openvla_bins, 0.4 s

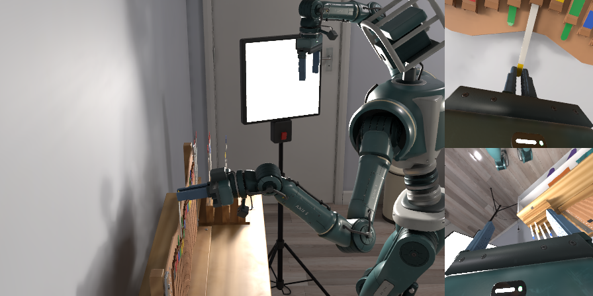R 288 -248 1862, 3 94 35, -49 31 -81, 110. L -96 111 1343, -98 18 9, -2 35 -94, 11. Base. Camera 849, -3 -94 -35

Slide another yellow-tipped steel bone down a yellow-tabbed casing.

128 128 128 128 128 128 255 130 175 145 128 128 126 22 128 128 128
